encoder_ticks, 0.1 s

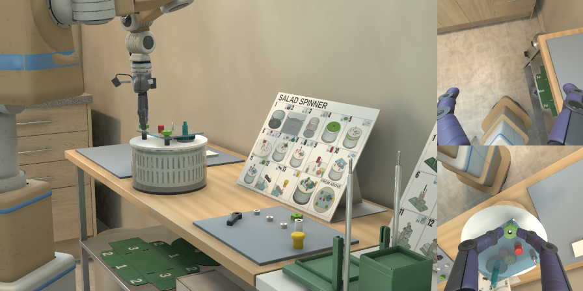R joints 98 16 -113 86 -70 9 138, 419 -179 183, -1 -2 -100, 93 37 -1, 18, tips 0 -18 145, 0 17 146. L joints 115 17 -126 116 -75 -9 -44, 420 273 251, 34 30 -89, 67 -74 0, 126, tips 0 95 133, 0 -94 134. Torso joints 635. Base. Camera -1196 -1069 500, 91 37 -21, 37 -93 -1
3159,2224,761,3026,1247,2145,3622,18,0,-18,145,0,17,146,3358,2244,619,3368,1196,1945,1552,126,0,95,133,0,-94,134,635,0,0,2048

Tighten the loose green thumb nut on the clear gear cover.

3147,2233,787,3018,1226,2139,3871,3,0,-11,142,0,7,142,3360,2244,620,3369,1196,1947,1552,126,0,95,133,0,-95,133,634,0,0,2048
